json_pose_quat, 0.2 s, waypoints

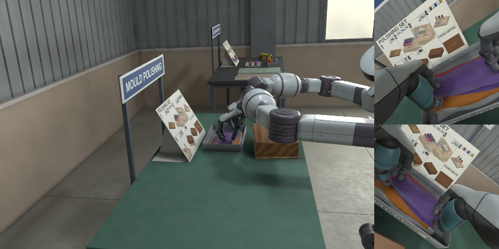R 811 -431 58, 0 0 -100, 100 8 0, 13, tips 21 41 153, 30 75 154, 5 75 155. L 834 -245 59, 1 0 -100, -100 -8 -1, 24, tips 22 -36 153, 30 -80 155, 6 -80 155. Base. Camera 627 1549 733, 22 -92 -31, -98 -21 -6
{"right": {"position": [0.811, -0.431, 0.058], "rotation": [0.001, 0.679, 0.735, -0.001], "gripper": 0.013, "thumb": [0.021, 0.041, 0.153], "index": [0.030, 0.075, 0.154], "middle": [0.005, 0.075, 0.155]}, "left": {"position": [0.834, -0.245, 0.059], "rotation": [0.002, -0.734, 0.680, -0.003], "gripper": 0.024, "thumb": [0.022, -0.036, 0.153], "index": [0.030, -0.080, 0.155], "middle": [0.006, -0.080, 0.155]}, "base": [0.000, 0.000, 0.000]}

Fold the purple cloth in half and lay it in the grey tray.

{"right": {"position": [0.812, -0.431, 0.065], "thumb": [0.021, 0.042, 0.153]}, "left": {"position": [0.834, -0.245, 0.066]}}
